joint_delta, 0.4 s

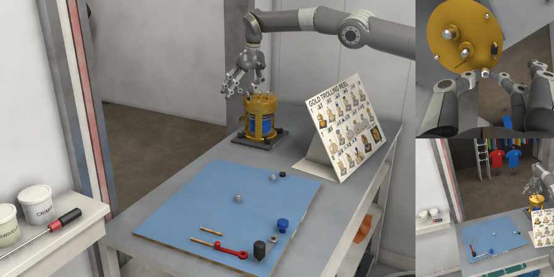R joints 3 72 -15 25 -13 89 -90, 870 -91 1006, 14 -3 -99, 58 81 6, 14, tips 0 -19 174, 30 98 175, 0 18 177, -30 94 176. Torso joints 818. Base. Camera 98 1320 1522, 52 -75 -41, -83 -56 -4

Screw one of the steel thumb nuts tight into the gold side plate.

R502533479436495550598487t500527486i500496501m500457475r500500500 B500500500
